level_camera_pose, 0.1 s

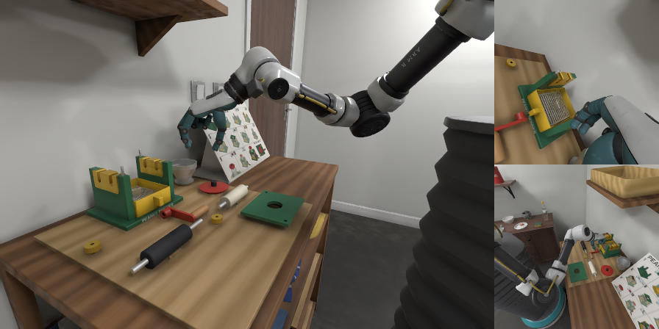R -107 121 561, -18 96 21, -98 -16 -12, 50, tips 15 14 125, 24 79 126, 6 79 125, -10 40 66, -21 39 60. Base. Camera 303, 1 29 96, 100 -2 0
R473530390482596521402484488050t500500500i500500500m500500500r500500500l500500500 B500500500

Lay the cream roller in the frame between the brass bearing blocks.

R483538394486598515402484513050
